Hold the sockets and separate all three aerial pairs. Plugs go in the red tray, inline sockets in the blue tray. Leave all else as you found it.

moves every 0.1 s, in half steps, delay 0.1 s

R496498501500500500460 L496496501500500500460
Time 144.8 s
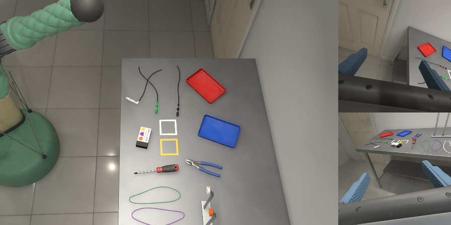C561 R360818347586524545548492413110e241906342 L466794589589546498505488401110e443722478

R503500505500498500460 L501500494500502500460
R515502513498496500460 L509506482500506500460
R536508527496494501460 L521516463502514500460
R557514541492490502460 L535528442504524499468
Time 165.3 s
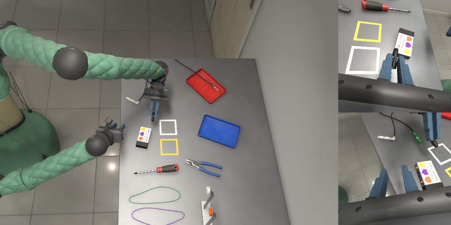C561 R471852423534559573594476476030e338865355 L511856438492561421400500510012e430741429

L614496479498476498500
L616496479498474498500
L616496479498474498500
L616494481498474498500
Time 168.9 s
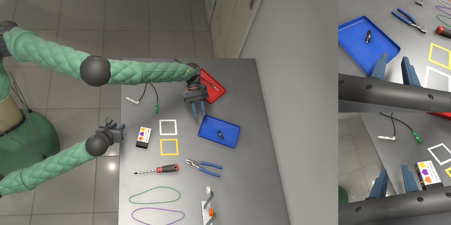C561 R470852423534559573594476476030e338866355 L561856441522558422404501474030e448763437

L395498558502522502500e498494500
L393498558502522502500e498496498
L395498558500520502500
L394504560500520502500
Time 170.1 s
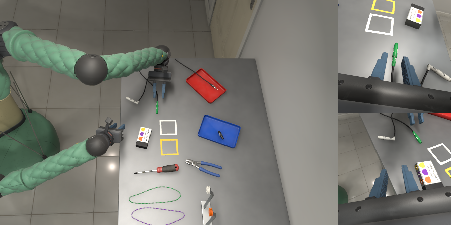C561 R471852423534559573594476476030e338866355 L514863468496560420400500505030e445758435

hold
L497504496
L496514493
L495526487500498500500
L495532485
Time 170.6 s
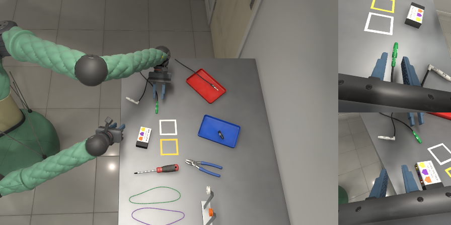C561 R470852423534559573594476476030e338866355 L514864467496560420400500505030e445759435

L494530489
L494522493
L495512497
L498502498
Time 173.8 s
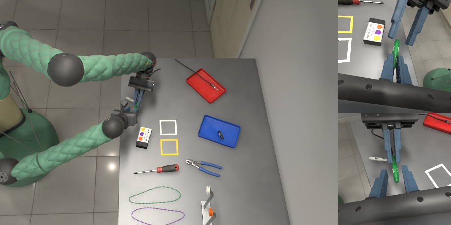C561 R485850444534558574594476476030e352859370 L488854451480561423403501525009e427742423

R502514510e507490503
R498506502502500498500e505494503 L496494501
R496502501
hold
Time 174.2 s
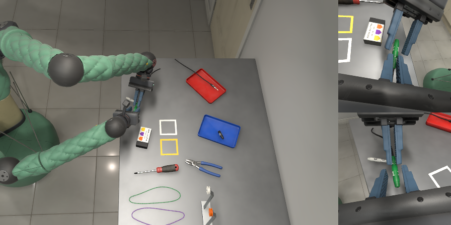C561 R487854447533557575594476477030e352858370 L488854451480561423403501525009e426742423

hold
R498496500500500500470
hold
hold
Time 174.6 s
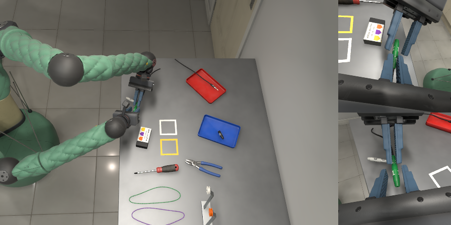C561 R487854447533557575594476477030e352858370 L488854451480561423403501525009e427742423

hold
L498496500500500500500
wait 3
L499496504
L500496510
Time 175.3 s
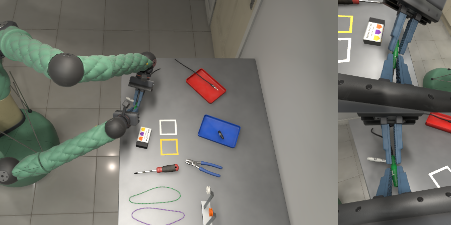C561 R487854447533557575594476477012e352858370 L488854451480561423403500526009e427742423

L504496522
L506494531
R494498493498500500500 L508494541e531492541
L509494545e535478560
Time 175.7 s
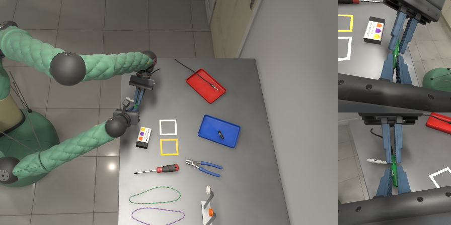C561 R487854448533556576594475477012e352858371 L488854453479560423403500526009e429743425

L508492541e532488549
L504492530
L501496516
R498496498
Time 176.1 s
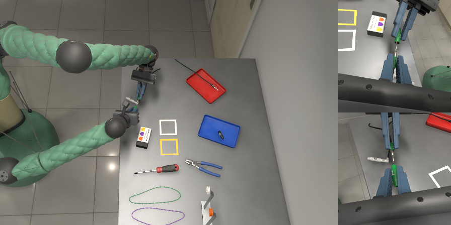C561 R486854447533557575594476477012e352858370 L490853461480561423403500526009e433738434

L498496502
hold
hold
hold
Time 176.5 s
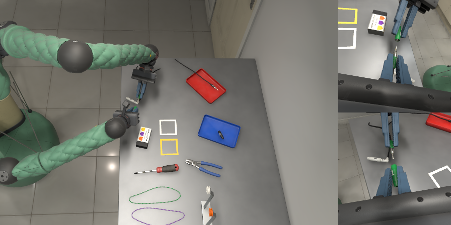C561 R487854446533557575594476477012e352858370 L491853462480561423403500526009e433738434

R496498501500500502500 L511498504500498500500
R496500501 L528498509500494500500
R498502500501500504500 L554502516498490500500
R496506499501502506500 L578502521498486500500
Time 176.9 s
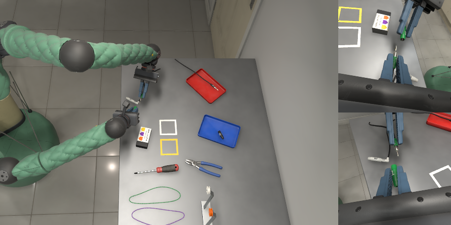C561 R486855447532557575594477477012e352858370 L495854463482561423403500523009e435739436

R495508497500502510500 L597502527498484498500
R493510495500502512500 L606500530498482498500
R493510497502502512500 L608498529498480498500
R491514496503502514500 L610496529498478498500
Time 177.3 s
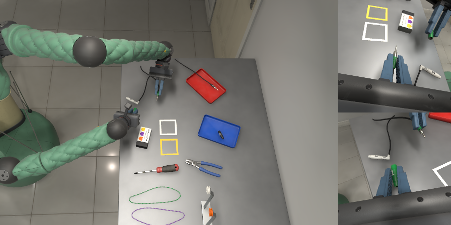C561 R486858446529559575596484475012e352857370 L516855469490559420401500512009e444744445

R491518496501502514500 L610496529498478498500
R493520495501502514500 L610496531498480498500
R495522497502502512500 L615496532498478498500
R496522499502502510500 L610496531498478498500
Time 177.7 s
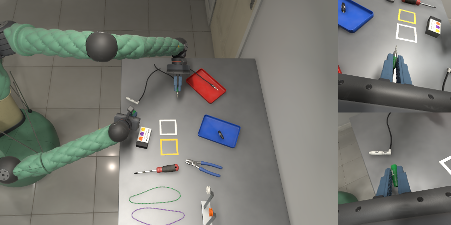C561 R485862445524561576596494474012e353857370 L540855475502558419400500498009e453750456

R493524497502500508500 L612498530498478498500
R495520497501500504500 L606504530498480498500
R496520499500500502500 L604514530498480498500
R498516500 L595526528500482498500
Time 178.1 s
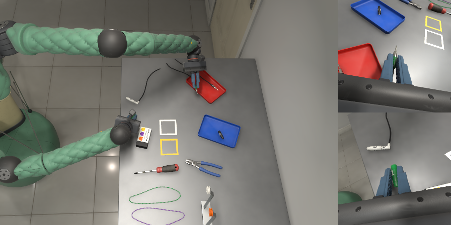C561 R485868444522561576596499473012e352859371 L564857482513557419401499483009e461759468

R498514500 L576540521500484498500
R496508501 L552548514500488498500
R496504499 L526544507
R496500499 L507534503
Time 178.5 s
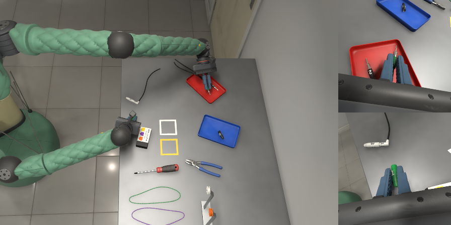C561 R485871445521561576596500473012e352860372 L579866486521556420403500474009e467771477

R496500501 L498522502500498498500
R496498501500500500512 L496508501500498498514
L496500501500500500500
hold
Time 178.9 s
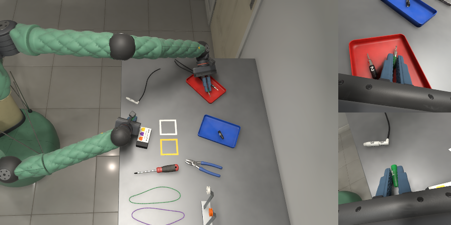C561 R485872445521561576596500473023e352861372 L580871486522556420404501473009e469775478

R498498500
L498496498
hold
hold
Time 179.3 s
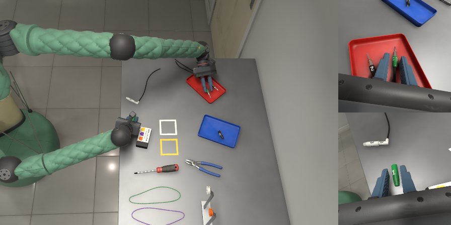C561 R485872445521561576596500473024e352861372 L580871486522556420404500474023e469776478

hold
hold
hold
hold
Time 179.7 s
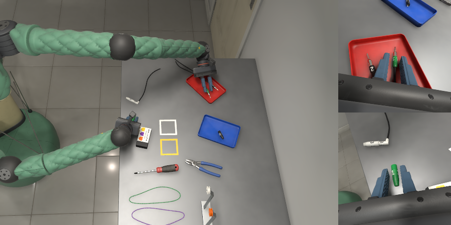C561 R485872444521561576596500473024e352861372 L580871486522556420404500474023e469776478

hold
hold
R496484501 L496486501
R494470499 L494474499
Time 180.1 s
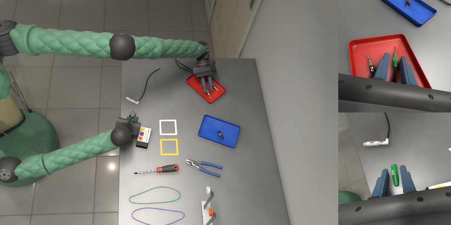C561 R485872444521561576596500473024e352861372 L580871486522556420404500474023e469776478

R486450493497500495500e505488497 L480456492500502500500
R476436484493502487500 L462446485500506500500
R462434471492502479500 L440442475502510500500
R448442464490502471506 L420448467502514500508e478460460
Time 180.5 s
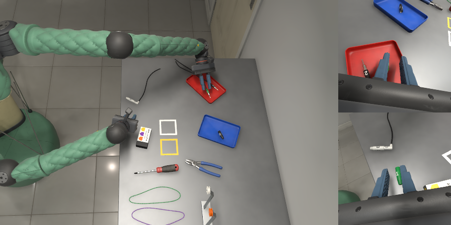C561 R482862442526562574596493472024e350859368 L575862484520556420403500476023e466769475

R440456457489502467500 L406464458502516500500e474462452
R441466461487502468500 L398480457502518502500
R453474469489502474500 L393492456504518501500
R465480477492500481500 L389498455504520501500
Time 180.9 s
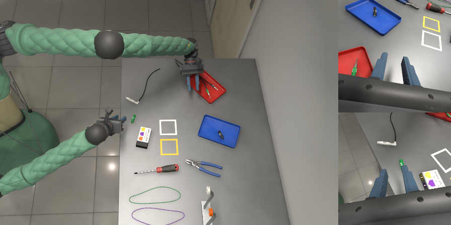C561 R470853434541561568591469472030e339862353 L555856475511558419401501487031e459756464

R481486487498500490500 L391498455502520500500
R491492496499500496500 L389500455502520502500
L389498457502518502500
L387498455502520502500
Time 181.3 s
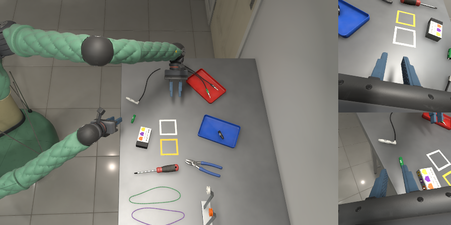C561 R467851431545560566589463473030e333863348 L532856466501559419400501500031e450749451

L389498455502520502500
L389498455504520501500e458490445
L389502455504520501500
R496496499 L391506457502520502500
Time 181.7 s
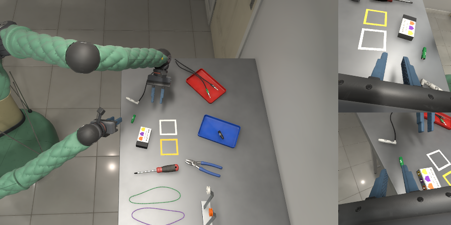C561 R467852431545560566589463473030e333863348 L509856456490561421401501513031e439743438

L400512461502518500500
R498496500 L409518465502516500500
L431522473502512502500
L458520484502508502500
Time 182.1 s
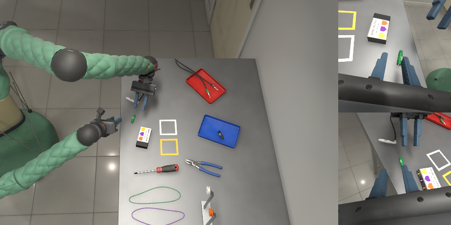C561 R467851431545559567589463473030e334863348 L489860448481562424403501525031e429741427

L478510492
hold
L496496501
hold
L496498501
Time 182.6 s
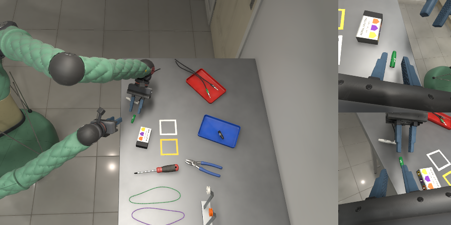C561 R467851431545560566589463473030e334863348 L486862446479563425404500527031e427742424

L495506497
L495514495
L494526491
L494534489
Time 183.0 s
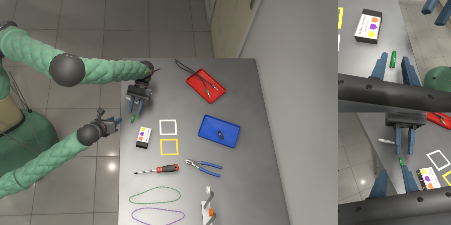C561 R467851431545560566589463473030e334863348 L485865445479563425404500527031e428743423

L494532491
L496522493
L497510496
L496504501
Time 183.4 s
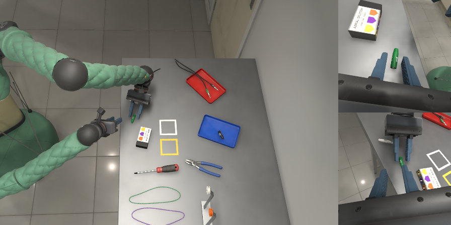C561 R467851431545560566589463473030e334863348 L485871443479563425404500527031e430748422

hold
hold
L498494500500500500470
hold
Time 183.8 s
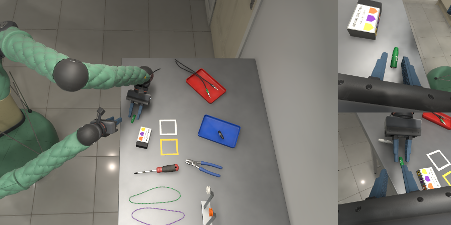C561 R467851431545560566589463473030e334863348 L485872444479563425404500527031e430749422

L498496500
hold
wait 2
L498486500
L500472500
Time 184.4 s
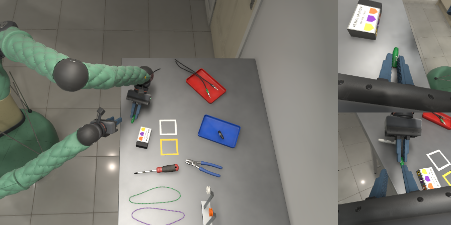C561 R467851431545560566589463473030e334863348 L485872444479563425404500527012e430749422

L514454497500498500500
L532442496498496500500
L556440493498492498500
L578448492498488498500
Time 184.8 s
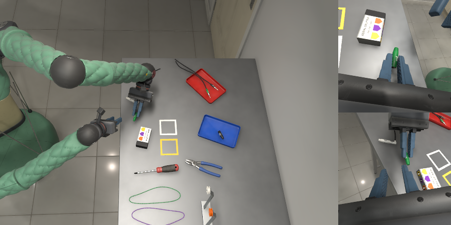C561 R467851431545560566589463473030e334863348 L488864443480562425403500526012e428744423

L598460488498484500500
L605474487498482500500e539518533
L610486488498482498500
L614492487498482498500
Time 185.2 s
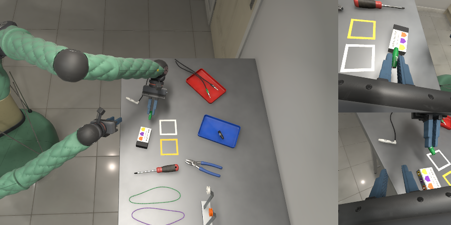C561 R467851431545560566589463473030e334863348 L508856441487562422401500516012e432742429

L616496487498482498500
L615496485496482499500
L615496485496480499500
L612496488498480498500
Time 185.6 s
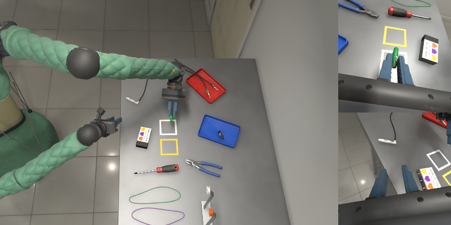C561 R467851431545560566589463473030e334863348 L533855438497560420400500504012e441749436

L614496487497480496500
L612496488497482496500
L608504488498482498500
L608512488498482498500
